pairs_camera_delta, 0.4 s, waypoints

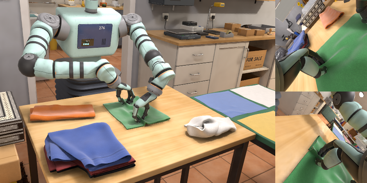R -60 50 1201, 0 92 40, 89 -19 42, 13, tips 14 31 101, 18 54 104, 3 58 104. L 16 110 1066, 0 91 41, 82 -23 52, 11, tips 14 -31 101, 17 -53 103, 3 -57 104. Base. Camera 1311, 6 -93 -37

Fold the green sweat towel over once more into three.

R: position x=+2 y=+1 z=+2 rotation rx=+0.1 ry=+0.0 rz=+0.0 grip=-6 thumb thumb_x=+0 thumb_y=+1 thumb_z=+1 index index_x=+0 index_y=-4 index_z=+0 middle middle_x=+0 middle_y=-5 middle_z=+0 | L: position x=+3 y=+0 z=+2 rotation rx=+0.1 ry=+0.0 rz=-0.1 grip=-5 thumb thumb_x=+0 thumb_y=-1 thumb_z=+0 index index_x=+0 index_y=+2 index_z=+0 middle middle_x=+0 middle_y=+3 middle_z=+0
